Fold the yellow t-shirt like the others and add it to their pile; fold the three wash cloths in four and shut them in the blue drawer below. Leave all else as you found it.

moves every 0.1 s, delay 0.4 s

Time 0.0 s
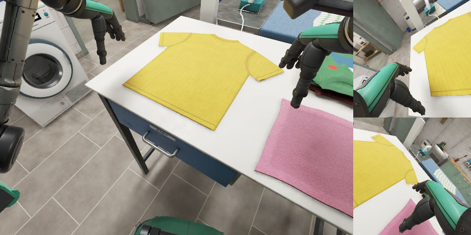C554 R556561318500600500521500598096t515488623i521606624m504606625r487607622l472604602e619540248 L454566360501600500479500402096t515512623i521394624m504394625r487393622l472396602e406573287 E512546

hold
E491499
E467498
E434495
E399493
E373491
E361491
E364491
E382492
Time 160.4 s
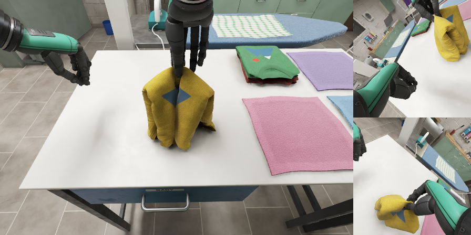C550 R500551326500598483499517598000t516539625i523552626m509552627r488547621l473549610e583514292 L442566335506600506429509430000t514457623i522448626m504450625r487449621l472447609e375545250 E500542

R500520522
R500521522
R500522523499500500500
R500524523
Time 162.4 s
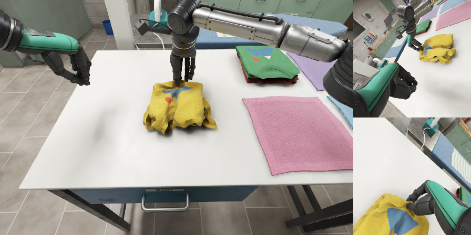C550 R500589364501596474500526596000t516539625i523552626m509552627r488547621l473549610e568534300 L442566335506600506429509430000t514457623i522448626m504450625r487449621l472447609e375545250 E500542

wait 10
R500499500501500500500
Rt503535482i496481491m496489494r500501500l500501500
R501499501502500500500t501516493i498496498m496498497r500507501l500504500
R501499501503500500500t500504498i498499498m498500498r500506500
R500498501504500500500t500495500i498506499m500507499r500508500l500508500
R500498500504500500500t501498500i499502499m500503499r500504500l500505500
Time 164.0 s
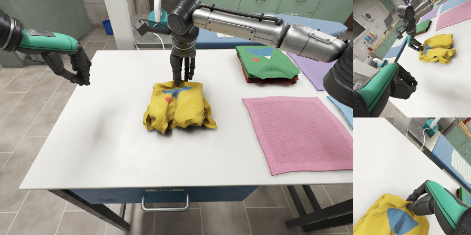C550 R500588364500597475499525597000t516539625i523552626m508552627r488547621l473549610e568534300 L442566335506600506429509430000t514457623i522448626m504450625r487449621l472447609e375545250 E500542

R500498500504500500500t501493500i499507499m499508499r500508500l499508500
R500497500504500500500t500497500i500503500m499503500r500504500l500505500
R500493500504499500500t500493500i500507500m500506500r500508500l500507500
R501489499504499500500t500497500i500502500m500502500r500504500e506492498
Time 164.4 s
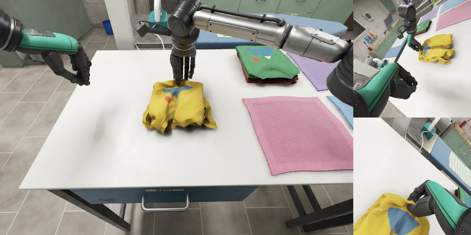C550 R500588365500598479499521598004t515537624i521557625m505557625r488555621l473555609e569534300 L442566335506600506429509430000t514457623i522448626m504450625r487449621l472447609e375545250 E500542

R502485499504498501500t500492500i500507500m500507500r500508500l500508500e506490499
R502482499504497500500t500498500i500502500m500502500r500502500l500504500
R502482499504496500500t500493500i500507500m500506500r500506500l500507500
R502483499503495500500t500498500i500502500m500502500r500502500l500503500
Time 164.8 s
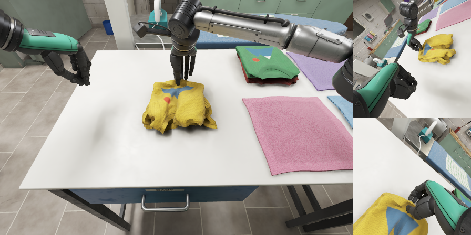C550 R500586365501599485499515599016t515532624i521563625m504563625r488563622l473563609e571533299 L442566335506600506429509430000t514457623i522448626m504450625r487449621l472447609e375545250 E500542

R504487498502495500500t500493500i500507500m500507500r500507500l500507500
R506490496502494500500t500498500i500502500m500502500r500502500l500502500
R509491493502493501500t500495500i500505500m500505500r500505500l500505500
R511492491502492501500t500498500i500502500m500502500r500502500l500502500
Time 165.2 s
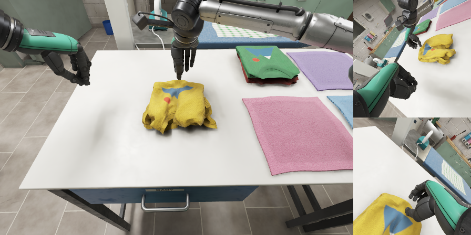C550 R501579365501600490494510599027t515526624i521568625m504568625r487569622l472571610e574530298 L442566335506600506429509430000t514457623i522448626m504450625r487449621l472447609e375545250 E500542

R514492488502491500500t500496500i500503500m500503500r500503500l500503500
R517493485501490500500m500502500r500502500
R519493483501489501500i500502500l500502500
R520493482501488501500t500498500m500502500r500502500
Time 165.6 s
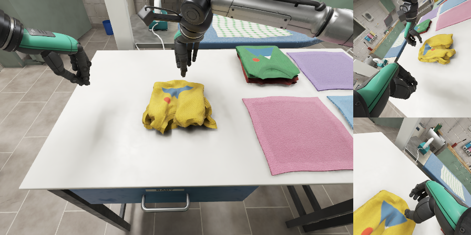C550 R504575363501600494485506599037t515521624i521573625m504573625r487574622l472576610e579528297 L442566335506600506429509430000t514457623i522448626m504450625r487449621l472447609e375545250 E500542

R521493481501488501500r500501500
R522494480501488500500i500501500r500501500l500501500e527498481
R523494479500488500500
R523494479500487500500t500499500i500501500m500501500r500501500l500502500
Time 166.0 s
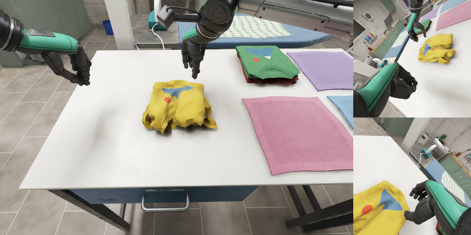C550 R512572356501600497468503595043t515518624i521576625m504576625r487576622l472578610e593529290 L442566335506600506429509430000t514457623i522448626m504450625r487449621l472447609e375545250 E500542

R523495479500488501500
R523496480500488501500t500498500i500501500m500501500r500501500
R521496481500489501500i500501500r500501500
R520495481500490500500i500502500m500501500r500502500l500501500 Lt500498500
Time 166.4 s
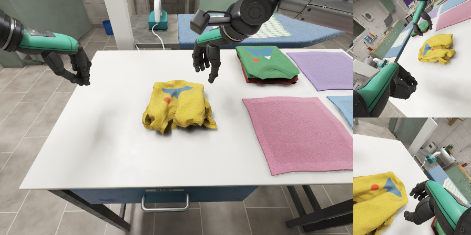C550 R520570349502600498454502589045t515517624i521577625m504577625r487577622l472579610e602529284 L442567335506600506429509430000t514457623i522448626m504450625r487449621l472447609e375545250 E500542

R518496483500491500500i500501500
R516497485500491501500i500501500m500501500
R513498487500493501500 Lt500498499
R511498489500494500500t500499500i500501500m500501500r500501500l500501499
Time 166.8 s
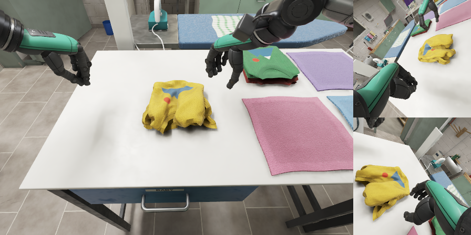C550 R530568340501600500439501579048t515515624i521578625m504578625r487579622l472581610e613530272 L442567335506600506429509430000t514457623i522448626m504450625r487449621l472447609e375545250 E500542

R508498493500496500500
R505499496500497500500
R502500498
R501500499
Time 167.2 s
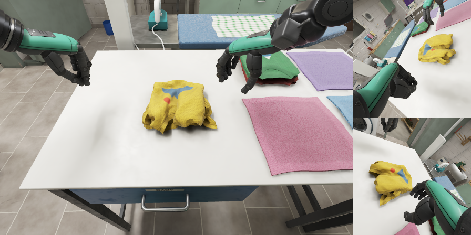C550 R536567335500600500432500573049t515515624i521579625m504579625r487580622l472581610e617531266 L442567335506600506429509430000t515457623i522448626m504450625r487449621l472447609e375545250 E500542

hold
hold
R499500499 L502500499
R497500498501501501500 L505500498t499500500i500501499m500499500r500499500l500499500
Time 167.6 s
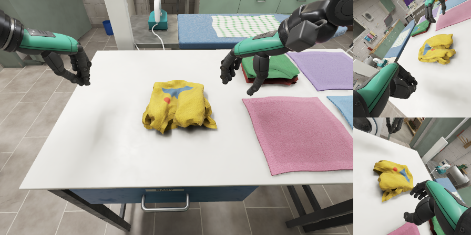C550 R537567333500600500429500570050t514515624i521579625m504579625r487580622l472582609e619532263 L442567335506600506429509430000t515457623i522448626m504450625r487449621l472447609e375545250 E500542

R495501496 L509501495501499499500t499508501i500495500m500493500r500493501l500494500
R493502495502501502500t501499500i500501500m500501500l500501500 L513502493502498498500t499507501i500494501m500495500r500495500l500496500
R490503493503501503500 L517503492502498498500t500511501i500491500m500491500r501491500l500493500
R489503492503502504500 L520503491502498498500t501504500i500497499m500496500r500497500l500497500
R487504491504502504500 L523503490503498497500t501507500i499494499m500492500r500493500l500493500
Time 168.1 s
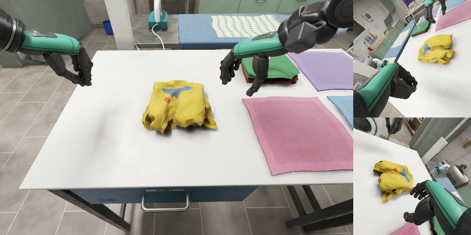C550 R537567333499600501429499571050t514514624i521579625m504579625r487580622l472582609e619532263 L443567334506600506429509430000t514457623i522448626m504450625r487448621l472446609e375545250 E500542

R486505491504502504500 L525504489503498497500t500503500i499497500m500497500r500497500l500496500
R485505490505502504500 L526505488503498497500t500507500i500493500m500493500r500492500l500492500
R484506490505502504500 L527505488503498497500t500503500i500497500m500497500r500497500l500496500
R484507490505502505500 L528505488504497497500t500507500i500493500m500492500r500493500l500492500
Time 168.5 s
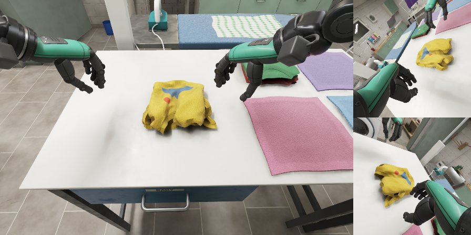C550 R532568330495600505431493572051t515514624i521580625m504580625r487580622l472583609e620532262 L451568331509599510431513429011t514467624i522440626m504441625r487440622l472439609e375545249 E500542

R485507491505502505500t500499500r500501500e500501499 L528506488504497496500t501502501i500498500m500497500r500498500l500497500
R485507491505502504500 L527507489503498496500t501507501i500493500m500493500r500493500l501493500
R485507491505502504500 L525507490503498497500t501502500i500498500m500498500r500497500l501498500
R486507492504502504500 L523506492503498497500t500507500i500493500m500493500r500493500l500493500
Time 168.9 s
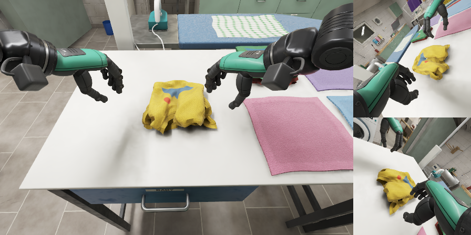C550 R526571326490599512434484573051t515514624i521580625m504580625r487580622l472583609e621534261 L462570327513598514434519427024t514473624i521434626m504434625r487434621l472432609e375546250 E500542

R488507494504502504500 L521507493503498497500t500501500i500499500m500499500r500499500l500499500
R490507496503501503500 L517507495503498498500t500506500i500494500m500494500r500494500l500494500
R492508497503501502500i500501500m500501500 L514508496503498498500t500502500i500498500m500498500r500498500l500499500
R493509498502501502500 L511509498t500506500i500495500m500495500r500495500l500495500
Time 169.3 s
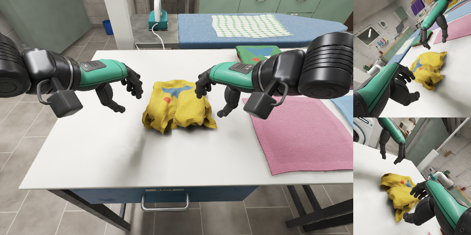C550 R519573323484597519437475574052t515513624i521580625m504580625r487581622l472583609e621535261 L473572322517597520438526426035t515478624i521428626m504428625r487427622l473426609e377551252 E500542

R493511499502501502500 L509511500502500498500t500502500i500499500m500499500r500499500l500499500
R494513501502501502500 L508513501502500499500t500503500i500497500m500497500r500497500l500496500
R495514502502501502500t500499500r500501500l501501500 L508515501502499499500l500498500
R495515502502501502500 L508516501502499498500t500502500i500497500m500498500r500498500
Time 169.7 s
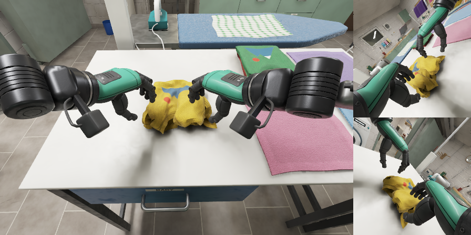C550 R515576321481595524440469574053t515513624i521581625m504581625r487581622l472583609e620537262 L480575320519595524441531426045t515483624i521423626m504423625r487423622l472421610e380556255 E500542

R495515502502500501500 L507516501502499498500t500502500m500498500r500498500l500499500
R496514501502500501500 L505515501502500499500m500499500
R497512501i500501500m500501500 L504514501502500499500m500499500
R498509501501500501500 L503510501
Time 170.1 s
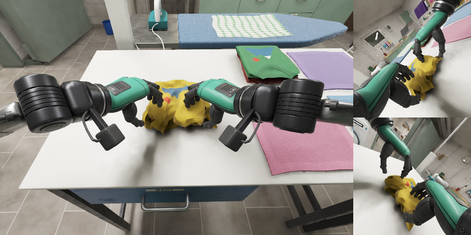C550 R513582322478594527442466573053t515513624i521581625m504581625r487582622l472584609e619541263 L484581321521594527442534426051t515486624i521420626m504420625r487419622l472417610e382560256 E500542

R499506502 L502507501e501501500
R500503501
hold
hold
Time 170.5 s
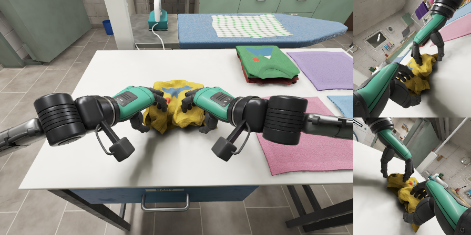C550 R511587323477593529442463573054t515512624i521581625m504582625r487582622l473584609e618544264 L486587321523593529443537427054t515488624i521419626m504418625r487418622l472416610e383564255 E500542

hold
hold
hold
hold
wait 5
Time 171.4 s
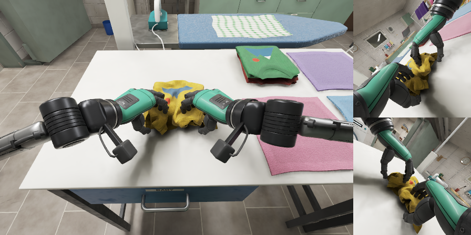C550 R511589323477593529442463573055t515512624i521582625m504582625r487582622l473584609e617545264 L486588322523593529443537427054t515488624i521419626m504418625r487418622l472416610e384565255 E500542

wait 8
Rt500502500i500499500r500496500l500496500 Lt500498500i500501500r500505500l500504500
Rt500508499i500496500m500498500r500495500l500495500 Lt501491499i499505499m500502499r500506500l500506500
Rt500502500i500498500r500499500l500499500 Lt500497500i500501500m500501500r500503500l500502500
R500500500t500505500i500497500r500497500l500497500 Lt500491499i500505500m500504500r500503500l500503500
Rt501512498i500493499m500496499r500496500l500496500 L501500500t500501500i500502500m500501500r501500500l500500499
R499501500t500501500i500497500m500496500r500498500l500499500 L501501500t500498500r500502500l500503500
Rt500505500i500497500r500496500l500497500 Lt500494499i500504499m500502500r500504500l500504500
Rt500506499i500496500m500497500r500495500l500496500 Lt500492499
Rt501514497i500492499m500496499 Lt501486497i500508499m500505499
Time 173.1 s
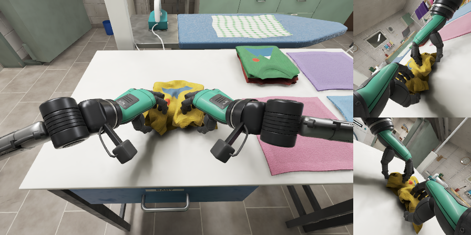C550 R511589323477593529442463573046t515518624i521578625m504580625r487578622l473579609e617545264 L486588322523593529443537427043t515480624i521423625m504421625r487423622l472421610e384565255 E500542

R500500500i500493499m500495500r500496500l500496500 L500500500t502482496i500510499m500506499r500502500l500502500
R500501500t501513497i500492499m500494500r500497500l500496500 L500501500t502478493i499513498m500508499r500503500l500503500
R500502500t500506499r500496500l500496500 L500502500t501486496m500507499r500505500l500504500
Rt500510498i500492499m500494499r500496500l500496500 Lt500492497i500507498m500507499r500506500l500505500
